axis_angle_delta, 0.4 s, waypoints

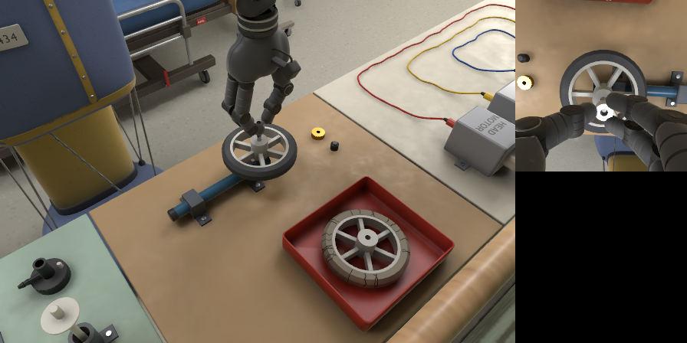R 607 228 905, 0 0 -100, -4 -100 0, 9, tips 0 -16 176, 15 15 177, -15 15 177. Camera 1031 -122 1384, -52 41 -75, 64 76 -2

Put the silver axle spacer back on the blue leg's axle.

position: 0.0 0.0 -2.4; rotation: -0.99 -0.09 0.04 0.1; gripper: 0.0; thumb: 0.0 0.6 -0.2; index: 0.0 -0.5 -0.2; middle: 0.0 -0.6 -0.2
